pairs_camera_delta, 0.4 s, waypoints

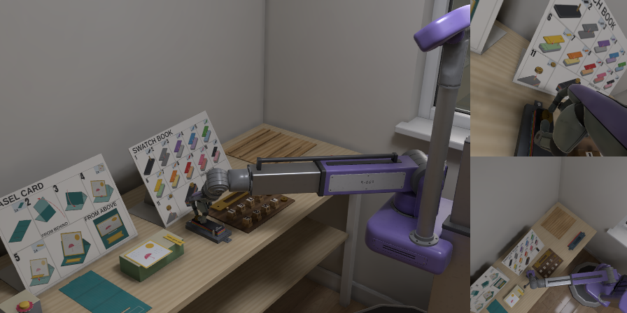R -121 213 2042, -1 89 46, -46 -41 79, 2, tips 21 31 105, 20 63 103, 7 33 70, -7 28 64, -17 31 57. Base. Camera 1135, 0 -90 -45

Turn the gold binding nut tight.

position x=-2 y=+5 z=+1 rotation rx=-0.2 ry=+0.0 rz=-0.4 grip=+8 thumb thumb_x=+0 thumb_y=-7 thumb_z=+1 index index_x=+0 index_y=+7 index_z=+2 middle middle_x=+0 middle_y=+0 middle_z=+1 ring ring_x=-1 ring_y=+0 ring_z=+0 little little_x=+1 little_y=+0 little_z=+1 | base forward=+0 left=+0 turn_left=+0.0
